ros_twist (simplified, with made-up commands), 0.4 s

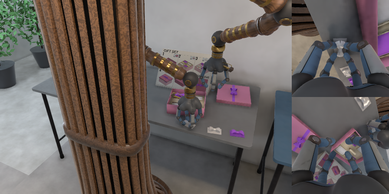R 501 -339 189, 0 0 -100, -18 98 0, 53, tips 0 -37 179, 36 0 179, 0 36 179, -36 0 178. L 318 -258 24, 6 -2 -100, 85 53 5, 38, tips 0 28 179, 28 0 179, 1 -30 180, -28 1 180. Base. Camera -765 -524 858, 77 38 -52, 43 -90 -3

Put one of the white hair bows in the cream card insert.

right_twist: {linear: {x: 0.000, y: 0.000, z: 0.000}, angular: {x: 0.00, y: 0.00, z: 0.00}}
right_gripper: {position: 0.053}
right_thumb: {thumb_x: 0.000, thumb_y: 0.000, thumb_z: 0.000}
right_index: {index_x: 0.000, index_y: 0.000, index_z: 0.000}
right_middle: {middle_x: 0.000, middle_y: 0.000, middle_z: 0.000}
right_ring: {ring_x: 0.000, ring_y: 0.000, ring_z: 0.000}
left_twist: {linear: {x: 0.000, y: 0.001, z: 0.084}, angular: {x: -0.01, y: 0.01, z: 0.03}}
left_gripper: {position: 0.021}
left_thumb: {thumb_x: 0.000, thumb_y: 0.000, thumb_z: 0.000}
left_index: {index_x: 0.000, index_y: 0.000, index_z: 0.000}
left_middle: {middle_x: 0.000, middle_y: 0.000, middle_z: 0.000}
left_ring: {ring_x: 0.000, ring_y: 0.000, ring_z: 0.000}
cmd_vel: {linear: {x: 0.000, y: 0.000}, angular: {z: 0.000}}
